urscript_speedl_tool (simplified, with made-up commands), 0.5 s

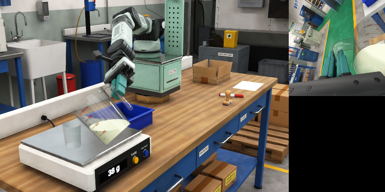R -79 281 953, 1 36 -93, -69 67 26, 9. Camera 574, 0 29 96, 100 1 0

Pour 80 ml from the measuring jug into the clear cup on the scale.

speedl(in_tool([0.018, 0.012, 0.014, -0.10, 0.15, 0.17]), a=5)
rq_move(254)
